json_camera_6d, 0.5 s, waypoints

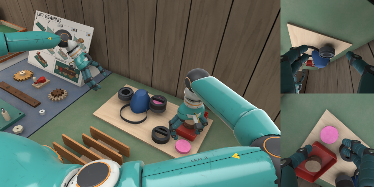R 167 141 779, 0 76 65, -99 9 -11, 68, tips 0 -43 145, 12 42 147, -12 42 147. L -181 -61 981, 57 70 42, 20 -62 76, 86, tips 0 52 146, 12 -51 147, -12 -51 146. Base. Camera 691, 2 -77 -64
{"right": {"position": [0.167, 0.141, 0.779], "rotation": [0.146, 0.642, -0.753, -0.989, 0.092, -0.112], "gripper": 0.068, "thumb": [0.000, -0.043, 0.145], "index": [0.012, 0.042, 0.147], "middle": [-0.012, 0.042, 0.147]}, "left": {"position": [-0.181, -0.061, 0.981], "rotation": [-0.794, 0.351, 0.497, 0.199, -0.623, 0.757], "gripper": 0.086, "thumb": [0.000, 0.052, 0.146], "index": [0.012, -0.051, 0.147], "middle": [-0.012, -0.051, 0.146]}, "base": [0.000, 0.000, 0.000]}

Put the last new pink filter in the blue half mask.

{"right": {"position": [0.160, 0.160, 0.776], "rotation": [0.060, 0.641, -0.765, -0.998, 0.032, -0.051], "gripper": 0.068, "thumb": [0.000, -0.043, 0.145], "index": [0.012, 0.042, 0.147], "middle": [-0.012, 0.042, 0.147]}, "left": {"position": [-0.181, -0.061, 0.982], "rotation": [-0.795, 0.350, 0.495, 0.197, -0.623, 0.757], "gripper": 0.087, "thumb": [0.000, 0.052, 0.146], "index": [0.012, -0.051, 0.147], "middle": [-0.012, -0.052, 0.146]}, "base": [0.000, 0.000, 0.000]}
